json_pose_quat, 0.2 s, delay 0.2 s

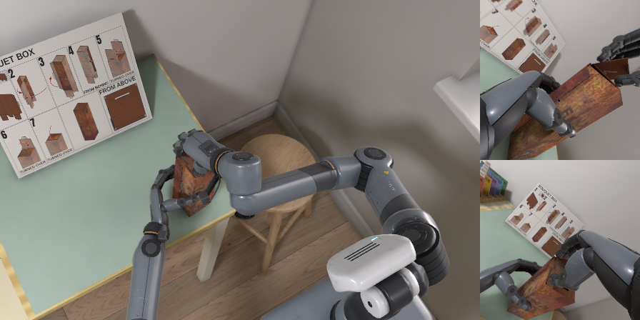R 542 24 279, 22 3 -97, 96 15 22, 39, tips 17 21 123, 26 75 125, 6 76 125, -15 76 121. L 547 23 154, 17 -99 -1, -99 -17 -2, 74, tips 16 3 124, 27 -88 126, 6 -87 125, -16 -87 121. Base. Camera 35 371 1482, 33 -33 -88, -50 -85 13
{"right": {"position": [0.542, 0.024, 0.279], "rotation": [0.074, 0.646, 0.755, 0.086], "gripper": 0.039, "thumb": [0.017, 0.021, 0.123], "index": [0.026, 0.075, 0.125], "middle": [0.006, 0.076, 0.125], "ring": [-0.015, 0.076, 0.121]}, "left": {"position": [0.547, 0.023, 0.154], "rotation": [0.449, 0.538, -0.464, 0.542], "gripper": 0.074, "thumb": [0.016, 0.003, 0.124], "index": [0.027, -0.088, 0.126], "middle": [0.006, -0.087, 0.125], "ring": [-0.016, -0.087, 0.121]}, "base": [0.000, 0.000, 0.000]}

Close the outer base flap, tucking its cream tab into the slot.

{"right": {"position": [0.527, 0.021, 0.278], "rotation": [0.058, 0.648, 0.757, 0.067], "gripper": 0.042, "thumb": [0.017, 0.017, 0.124], "index": [0.026, 0.075, 0.124], "middle": [0.006, 0.075, 0.124], "ring": [-0.015, 0.075, 0.121]}, "left": {"position": [0.549, 0.024, 0.152], "rotation": [0.450, 0.540, -0.462, 0.541], "gripper": 0.059, "thumb": [0.016, -0.008, 0.126], "index": [0.028, -0.085, 0.125], "middle": [0.006, -0.080, 0.125], "ring": [-0.017, -0.084, 0.121]}}
